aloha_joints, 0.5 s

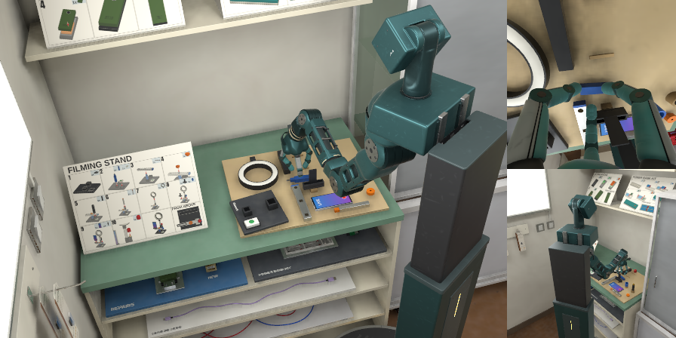R joints 24 31 83 22 -86 139, 550 -176 64, -7 -8 -99, -94 -34 9, 38, tips 0 -27 153, 24 14 152, -23 14 152. Torso joints 671. Base. Camera -513 991 1375, 58 -51 -64, -71 -70 -7
[0.411, 0.534, 1.443, 0.376, -1.493, 2.427, 0.25, 0.000, -0.027, 0.153, 0.024, 0.014, 0.152, -0.023, 0.014, 0.152, 0.671, 0.000, 0.000, 0.000]

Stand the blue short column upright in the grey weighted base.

[0.405, 0.520, 1.458, 0.367, -1.486, 2.427, 0.25, 0.000, -0.027, 0.153, 0.024, 0.013, 0.152, -0.023, 0.014, 0.152, 0.671, 0.000, 0.000, 0.000]
